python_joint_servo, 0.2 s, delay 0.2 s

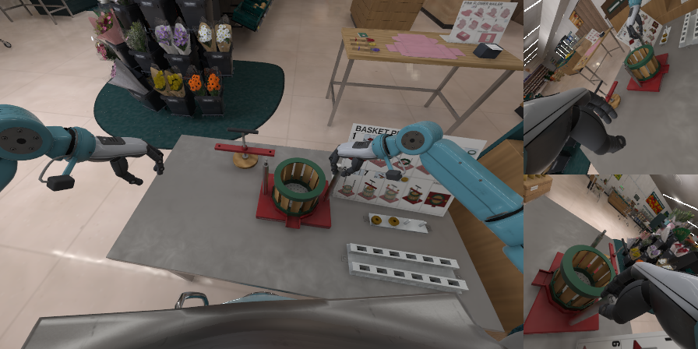R joints 30 51 -29 102 72 -63 -23, 473 -269 220, 2 3 -100, 67 74 3, 10, tips 15 33 124, 25 57 126, 6 59 125. L joints 29 61 -20 122 75 -73 -6, 417 267 312, 0 0 -100, -70 71 0, 34, tips 15 -22 124, 24 -72 125, 6 -72 125. Torso joints 408. Base. Head -3 53. Camera 112 -4 696, 60 -3 -80, -5 -100 0
right.servo_j([0.520, 0.896, -0.498, 1.773, 1.251, -1.106, -0.405])
right.gripper.move(0.010)
right.move_thumb(0.015, 0.033, 0.124)
right.move_index(0.025, 0.057, 0.126)
right.move_middle(0.006, 0.059, 0.125)
left.servo_j([0.501, 1.066, -0.345, 2.123, 1.304, -1.276, -0.096])
left.gripper.move(0.034)
left.move_thumb(0.015, -0.022, 0.124)
left.move_index(0.024, -0.072, 0.125)
left.move_middle(0.006, -0.072, 0.125)
torso.move(0.408)
base.move(0.000, 0.000, 0.000)
head.move(-0.051, 0.923)

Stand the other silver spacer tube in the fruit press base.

right.servo_j([0.492, 0.878, -0.511, 1.741, 1.234, -1.065, -0.436])
right.gripper.move(0.000)
right.move_thumb(0.017, 0.048, 0.119)
right.move_index(0.022, 0.048, 0.123)
right.move_middle(0.006, 0.052, 0.122)
left.move_middle(0.006, -0.071, 0.125)
